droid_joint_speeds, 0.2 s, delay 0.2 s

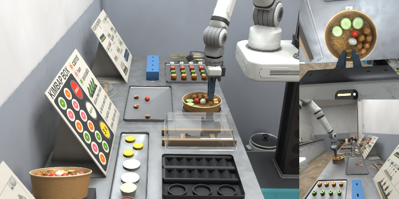R joints -55 37 110 0 31 53, 353 427 84, 1 0 -100, 2 -100 0, 16. Torso joints 539. Base. Camera 558 1808 664, 2 -92 -40, -100 -2 0

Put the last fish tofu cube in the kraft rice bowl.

[0.01, 0.07, -0.01, 0.00, -0.06, -0.01, 0.88, 0.000, 0.000, 0.000, 0.00]
